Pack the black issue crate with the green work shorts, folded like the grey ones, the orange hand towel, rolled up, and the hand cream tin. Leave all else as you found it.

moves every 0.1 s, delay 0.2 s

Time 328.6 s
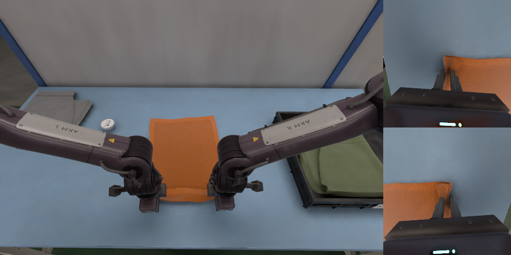C549 R522660310499599517505517401014e582548305 L470660308499599516495484599014e408551299 E500549

R501499496 L500499495
R501499497
R500499498 L500500498
hold
hold
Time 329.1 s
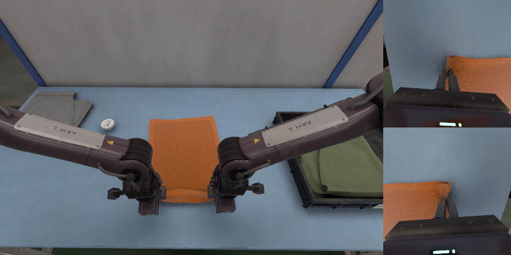C549 R522659309499599517505517402006e583548304 L470659307499599517495483598007e408551299 E500549

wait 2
R500498499 L500497499
R500493499499500500500e499494500 L500493499498500500500
R500490499497500500500e501491499 L500491499497500500500
R500489499497500500500 L500490500497500500500
R500489500497500500500 L501489500497500500500
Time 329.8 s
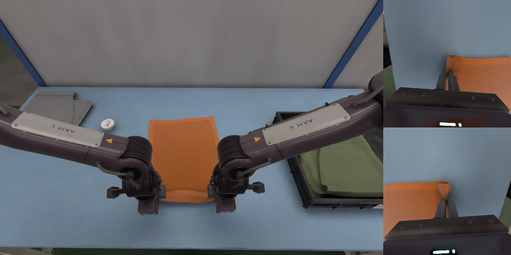C549 R522657308499599515505515401006e583546304 L470658306499599515495485599006e407550299 E500549

R500489500497500500500 L501488500497500500500
R501490499497500500500 L500489499497500500500
R500490499497500500500 L500489499497500500500
R499489500497500500500 L500489500497500500500
R500489500497500499500 L500490500497500500500
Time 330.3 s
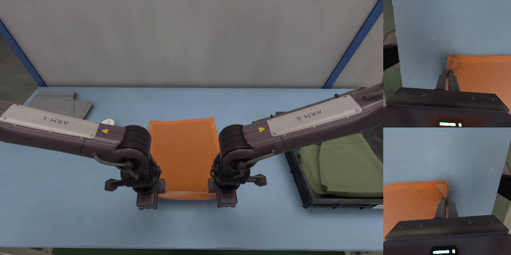C549 R522652308499600509505509401006e585543303 L470652307499600509495491599006e406547298 E500549

R501492499497500499500 L501492499498500500500
R500496499 L501496499499500500500
L500499499
hold
hold
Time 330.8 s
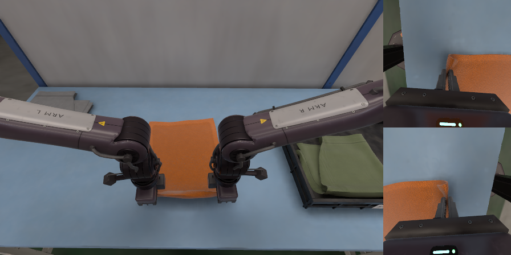C549 R522648309500600505505505400006e585540303 L470648307500600505495495600006e405544297 E500549

R500501502493499500500 L500501502492500500500e503499502
R500502505486499500500 L499502504484500499500
R500503507483500500500 L500503506482500499500
R500503507482500499500 L500503506482500499500
R499502506482499499500e480505508 L500502505482500499500
R499502505482500499500e475506509 L500502505483500499500
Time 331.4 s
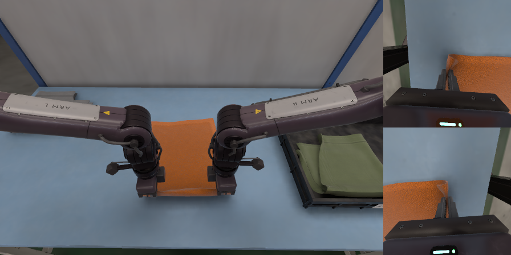C549 R522649311501599487506487401006e583542304 L469649309501599486495514599006e407545298 E500549

R500502505482500499500 L500502505483500500500
R500502505483500499500 L499502505483500500500
R500505507487500499500 L500505506487500499500
R500506508491500500500 L500507508491500499500
R500507507492500500500 L499508507492500500500
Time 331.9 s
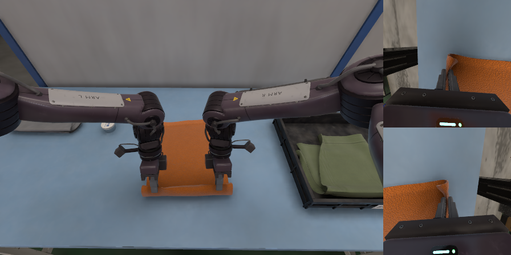C549 R522651314503589454505454411005e570547308 L469651312502589454495546589006e418550303 E500549

R500507508494500499500 L500507507493500500500e532504508
R499506508497500499500 L500506508e526500505
R500504508500500500500 L500503509e518500503
R500504507 L500504507
R500504507 L499504507501500500500
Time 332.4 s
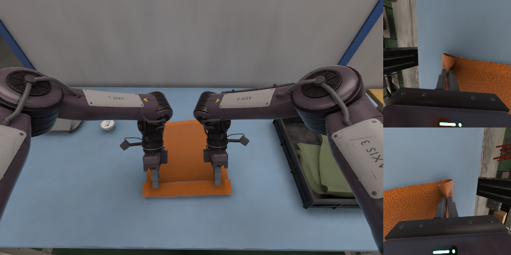C549 R521655320503582443505443418005e556552309 L469655317503582442496558581006e431552307 E500549

R500504507501500500500 L500504507
R500504507 L499503507501500500500
R500502503501500500500 L500502504
hold
R501499498
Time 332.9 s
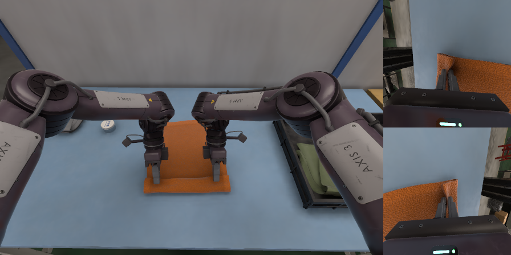C549 R521657325503582444505443418005e551555308 L469657322503582443496557582006e436554307 E500549

hold
hold
hold
R501500497
hold
hold
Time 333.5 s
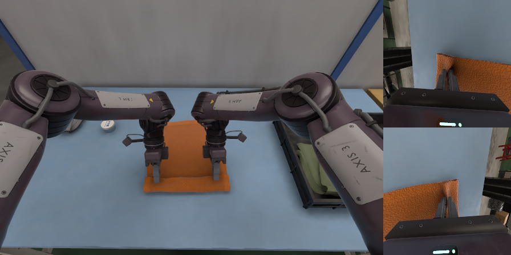C549 R521658325503583444505444417005e551555308 L469658323503582443496557582006e437554307 E500549

R501499498
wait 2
R501497498500500500514 L500498498501500501514
R501496498501500500520 L500496497502500501520
R501496498 L500496497502500500500
R501497498502500500527 L499497498502500500527
R500497498502500500500 L500498499502500500500
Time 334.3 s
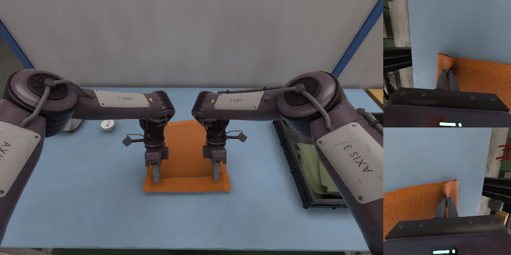C549 R521657325503583444505444417005e552554308 L469657322503583445495555583006e435553307 E500549

R501498498502500500526 L500498498502500500510
R501498498 L500498498502500500500
R500497498502500500506 L500497498502500500506
R500498498502500500500
R501498498502501500500 L500498499502500500500
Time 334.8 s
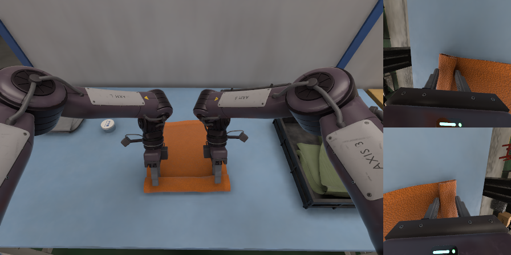C549 R522656325503585447505447415040e555553309 L469656322503585448495552585040e432552307 E500549

L501498499
R500497499502500500504 L500497499502500501504
R501496499506499500500 L500495499506500501500
R501494500510500501500 L500494499510500500500
R500493499511500501500 L500493500511500500500
